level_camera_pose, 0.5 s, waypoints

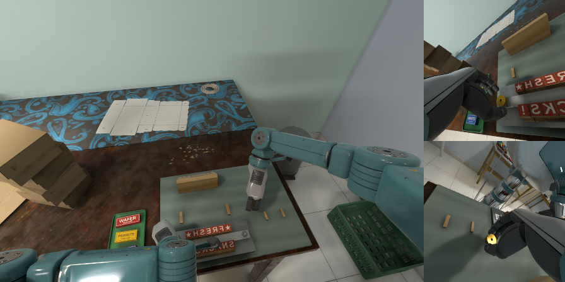R 139 617 317, 0 100 0, -36 0 -93, 20, tips 15 30 124, 24 65 125, 6 65 125. L -114 603 179, 0 100 0, 62 0 -78, 40, tips 15 -19 124, 24 -75 126, 6 -75 125. Base. Camera 1421, 0 72 70, 100 0 0
R535654329500600500464500407020t500500500i500500500m500500500 L471651295500600500562500422040t500500500i500500500m500500500 B500500500

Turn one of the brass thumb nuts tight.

R529652315501600500541500409005t500508498i499496499m500495498 Lm501501500
